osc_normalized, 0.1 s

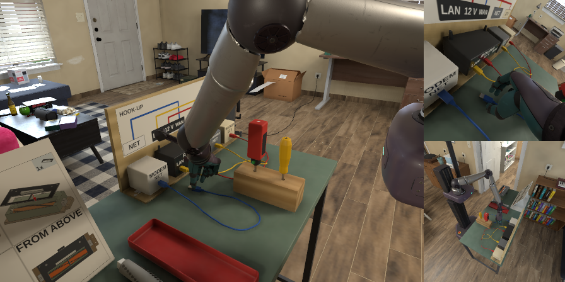R 600 34 797, 17 4 -98, 23 -97 0, 26, tips 15 25 124, 24 66 125, 6 66 125, -10 40 66, -21 39 60. Base. Camera 160 583 1261, 52 -74 -43, -82 -57 -2

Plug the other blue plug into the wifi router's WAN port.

[0.003, -0.005, -0.030, 0.000, 0.000, 0.000, 0.50, 0.000, 0.000, 0.000, -0.006, 0.005, 0.000, 0.000, 0.010, 0.000, 0.000, 0.000, 0.000, 0.000, 0.000, 0.000, 0.000, 0.000, 0.000]
